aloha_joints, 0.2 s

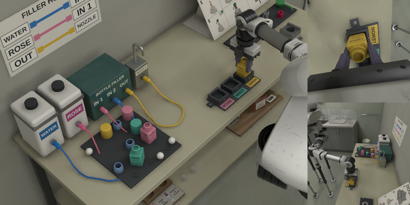R joints 93 96 -94 69 -83 88 -100, 572 -539 66, 0 0 -100, -97 25 0, 41. Torso joints 631. Base. Camera 32 884 1426, 40 -58 -72, -86 -51 -7
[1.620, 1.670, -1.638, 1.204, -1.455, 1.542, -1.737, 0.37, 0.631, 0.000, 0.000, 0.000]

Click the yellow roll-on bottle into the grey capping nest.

[1.621, 1.648, -1.653, 1.206, -1.471, 1.519, -1.735, 0.29, 0.631, 0.000, 0.000, 0.000]
